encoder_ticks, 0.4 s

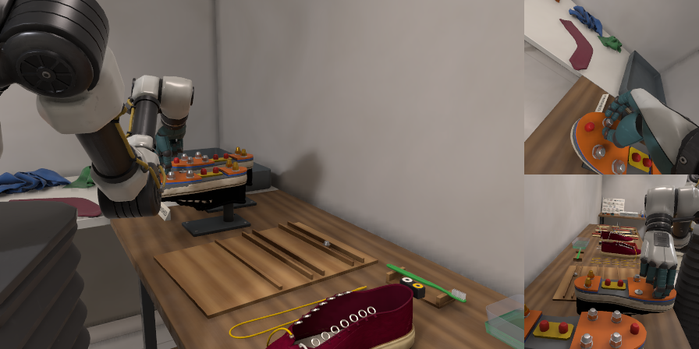R joints 42 3 88 14 -92 -16, 616 -215 169, 0 -1 -100, 94 34 0, 19, tips 15 29 124, 24 63 125, 6 64 125, -10 41 60, -22 41 53. Torso joints 340. Base. Camera -496 -360 418, 97 -9 -24, -10 -100 -1
2525,2081,3050,2211,1001,1864,19,15,29,124,24,63,125,6,64,125,-10,41,60,-22,41,53,340,0,0,2048

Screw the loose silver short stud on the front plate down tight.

2623,2159,2894,2504,905,1495,19,14,29,124,24,64,125,6,64,125,-10,41,62,-22,41,55,340,0,0,2048
